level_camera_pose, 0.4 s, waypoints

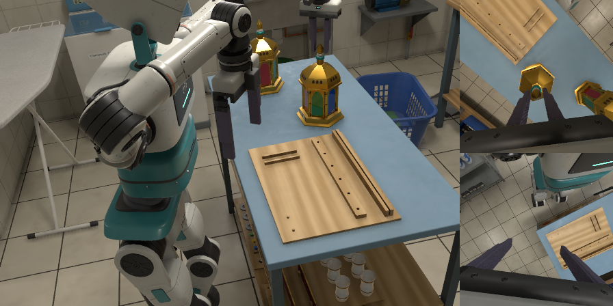R -33 580 876, 0 100 0, 43 0 90, 128. L 238 706 1564, 0 100 0, -89 0 47, 33. Base. Camera 982, -6 58 81, 99 10 0
R492645469500600500543500590128 L559677641500600500411500547033 B500500500

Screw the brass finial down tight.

L560677641500600500406500467033
